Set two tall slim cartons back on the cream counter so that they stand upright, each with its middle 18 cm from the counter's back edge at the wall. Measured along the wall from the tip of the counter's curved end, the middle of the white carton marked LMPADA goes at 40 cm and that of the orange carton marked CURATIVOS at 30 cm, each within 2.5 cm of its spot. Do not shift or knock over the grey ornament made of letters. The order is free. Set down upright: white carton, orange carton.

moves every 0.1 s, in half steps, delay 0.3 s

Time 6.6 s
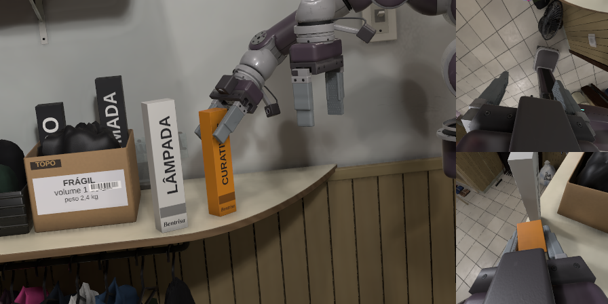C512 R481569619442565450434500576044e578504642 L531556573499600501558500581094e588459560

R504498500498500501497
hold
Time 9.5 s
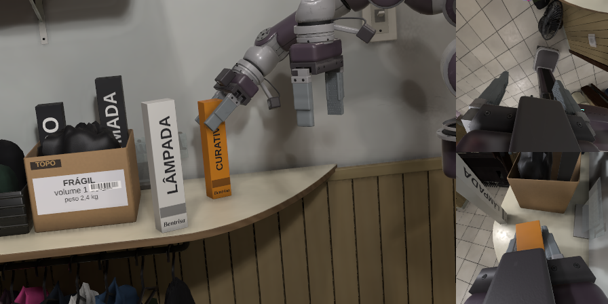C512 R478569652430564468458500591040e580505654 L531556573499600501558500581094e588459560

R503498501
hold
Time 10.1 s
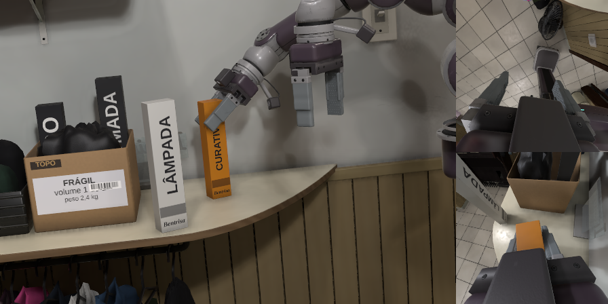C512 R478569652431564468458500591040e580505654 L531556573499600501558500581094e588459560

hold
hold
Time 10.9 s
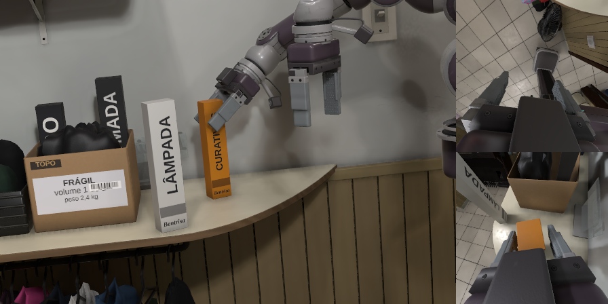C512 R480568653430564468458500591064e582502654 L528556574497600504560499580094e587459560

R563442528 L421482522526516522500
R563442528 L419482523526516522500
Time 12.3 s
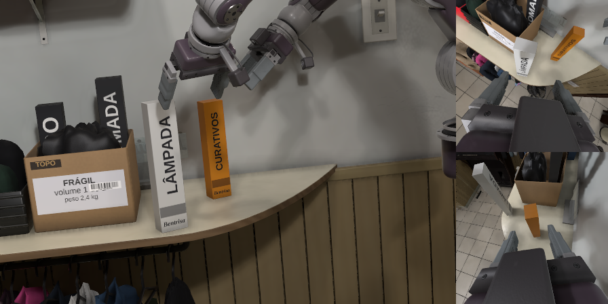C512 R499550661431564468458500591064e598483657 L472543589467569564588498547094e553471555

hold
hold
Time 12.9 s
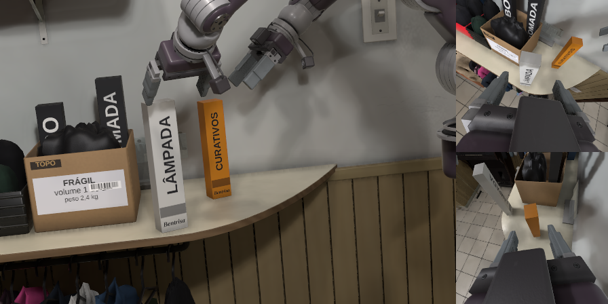C512 R499550661431564468458500591064e598483657 L468542590466565568590500544094e550473555

L507496501
hold
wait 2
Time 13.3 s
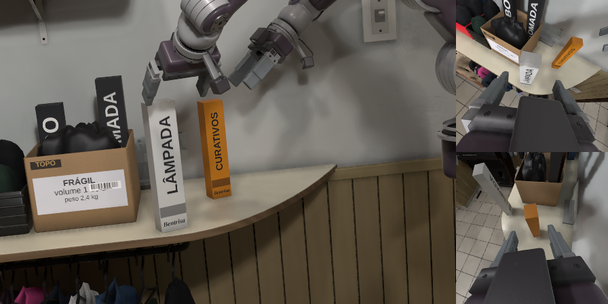C512 R499550661431564468458500591064e598483657 L469542590466565568590500544094e550473555

L499506510
L490514519
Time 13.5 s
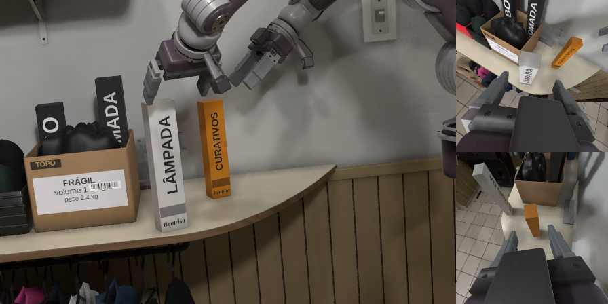C512 R499550661431564468458500591064e598483657 L469542590466565568590500544094e551473555

L478528535500502500500
L470540546
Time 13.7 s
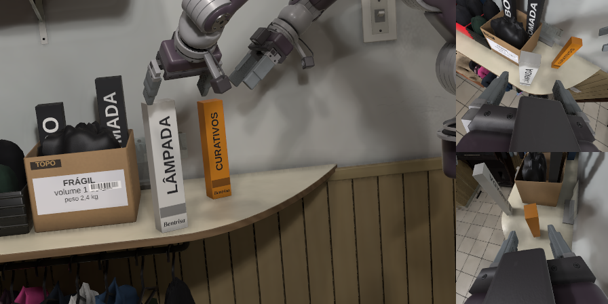C512 R499550661431564468458500591064e598483657 L469542591466565568590500544094e550473555

L469548556
L470550557
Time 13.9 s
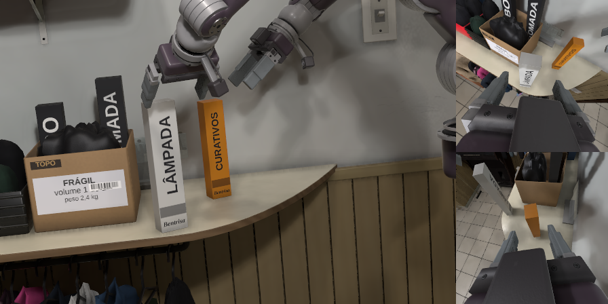C512 R499550661431564468458500591064e598483657 L466545594467565569590500544094e547475556

L479542550501500502500
L488530536
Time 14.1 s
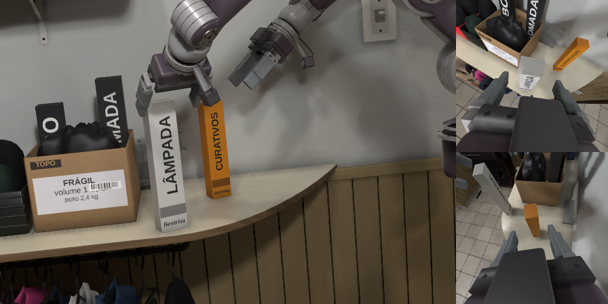C512 R499550661431564468458500591064e598483657 L462550600467565569590500543094e542479559

R506498499 L494520523
L496512518
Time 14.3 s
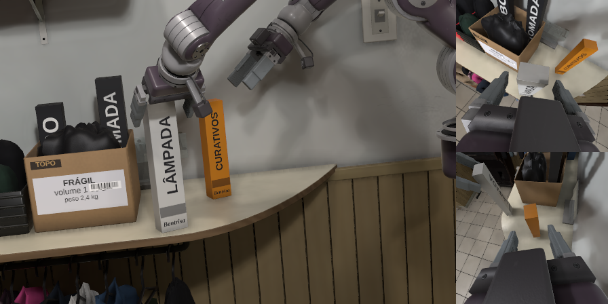C512 R499550661431564468458500591064e598483657 L459555605467565569590500543094e539483561

hold
L502500504
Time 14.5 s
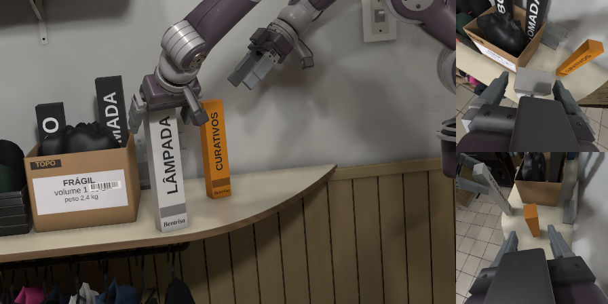C512 R499550661431564468458500591064e598483657 L458558608467564569590500543094e537484563

hold
L504498500500500500472
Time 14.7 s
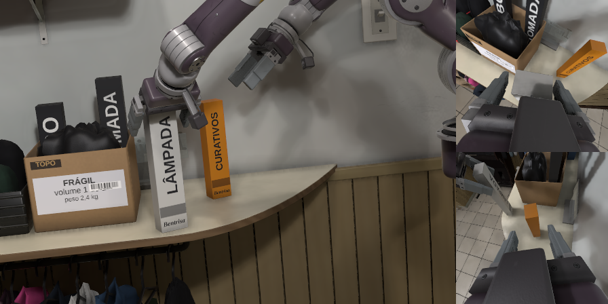C512 R499550661431564468458500591064e598483657 L458559609467564569590500543094e536485563

hold
hold
hold
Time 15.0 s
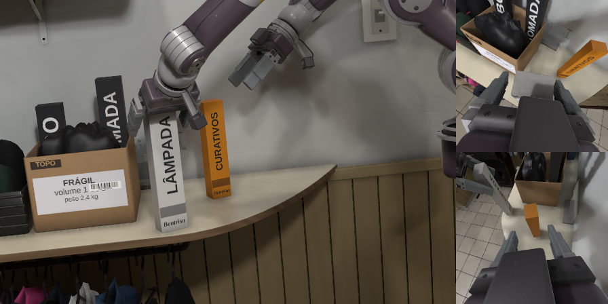C512 R499550661431564468458500591064e598483657 L457559609467564569590500543094e536485563

hold
hold
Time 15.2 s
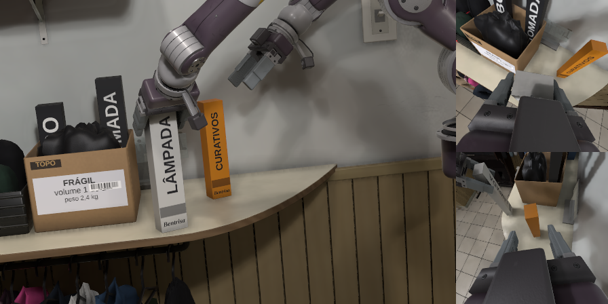C512 R499550661431564468458500591064e598483657 L458559609467564569590500543066e536485563

L504498503500500500497
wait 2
L504496500500500500497
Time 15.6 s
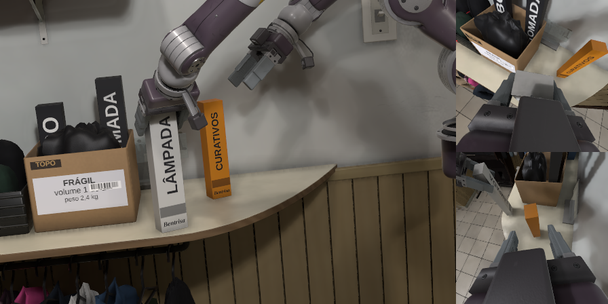C512 R499550661431564468458500591064e598483657 L458559609467564569590500543066e536485563

hold
L504496500500500500497
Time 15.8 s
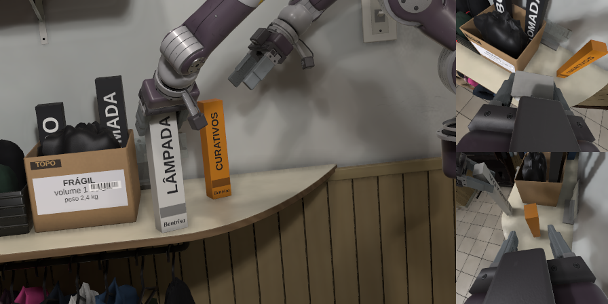C512 R499550661431564468458500591064e598483657 L458559609467564569590500543063e536485563

hold
hold
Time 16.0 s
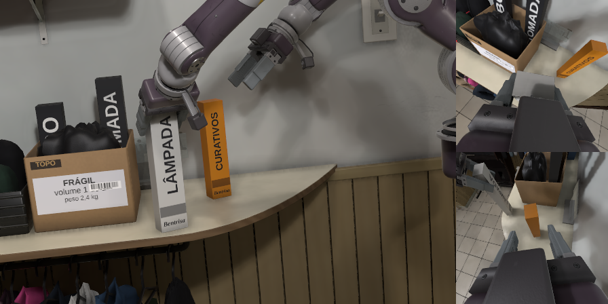C512 R499550661431564468458500591064e598483657 L458559609467564569590500543060e536485563

L504492500
L504482500
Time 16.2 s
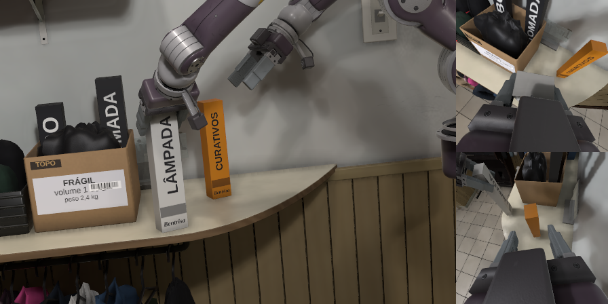C512 R499550661431564468458500591064e598483657 L457559609467564569590500543059e536485563

L504474500
L504472500
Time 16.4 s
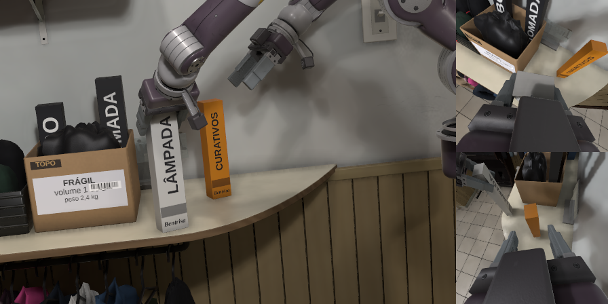C512 R499550661431564468458500591064e598483657 L458559609467564569590500543059e536485563

L504476500
hold
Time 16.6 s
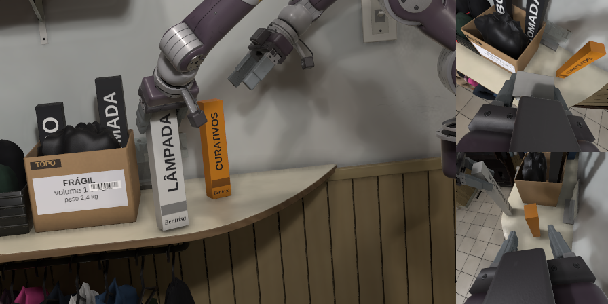C512 R499550661431564468458500591064e598483657 L458556609467564569590500543059e537484563

hold
L503496501
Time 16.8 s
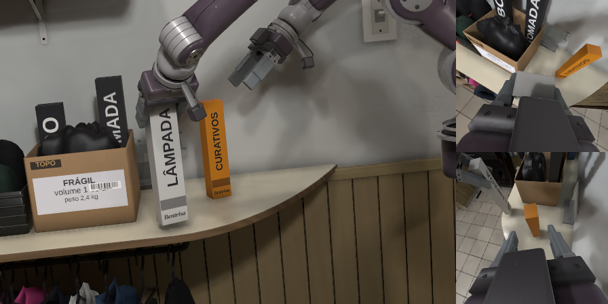C512 R499550661431564468458500591064e598483657 L458554609467564569590500543059e538483563

hold
hold
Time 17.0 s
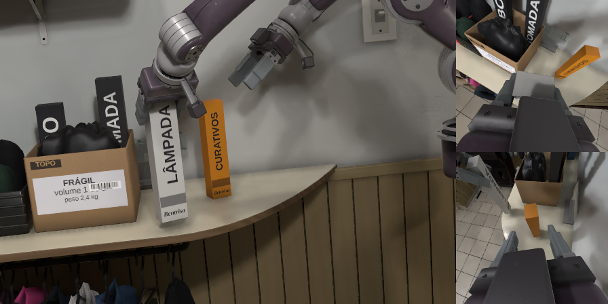C512 R499550661431564468458500591064e598483657 L458554609467564569590500543059e538483563

hold
hold
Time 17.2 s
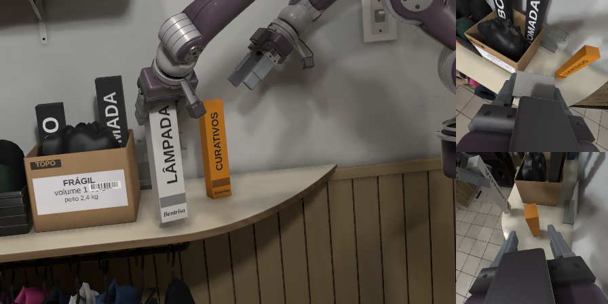C512 R499550661431564468458500591064e598483657 L457554609467564569590500543059e538483563

L507496501
hold
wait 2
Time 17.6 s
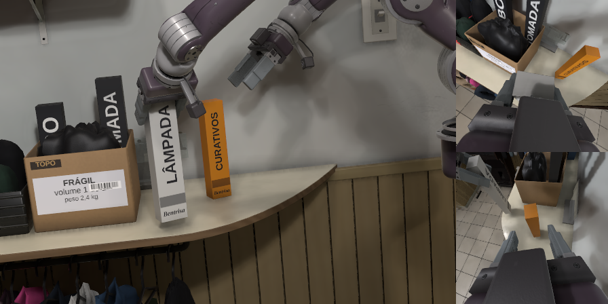C512 R499550661431564468458500591064e598483657 L458554609467564569590500543059e538483563

L504496512
L504496528500502500500
